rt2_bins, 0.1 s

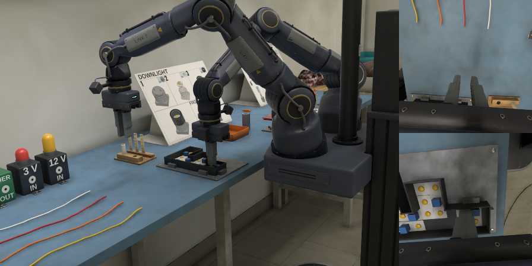R 296 262 34, -1 0 -100, -100 0 1, 0. L 438 478 162, -1 0 -100, 100 -1 -1, 18. Base. Camera -488 1276 486, 61 -75 -27, -78 -62 -6

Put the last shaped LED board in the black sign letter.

0 127 128 127 128 128 128 255 128 128 128 128 128 128 213 128 128 128
